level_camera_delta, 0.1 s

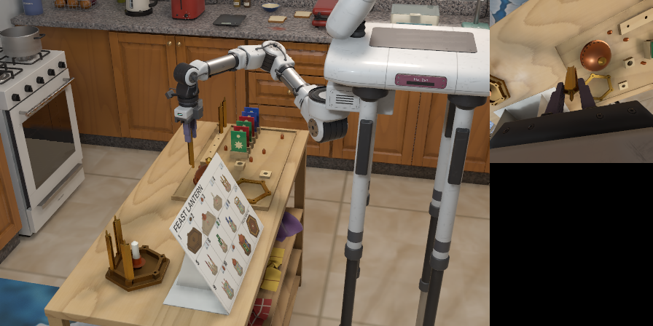R -198 940 1857, 0 100 1, 43 -1 90, 26. Base. Camera 1181, -1 49 87, 100 2 0

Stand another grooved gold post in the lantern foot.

R490506440499503500475 B500500500
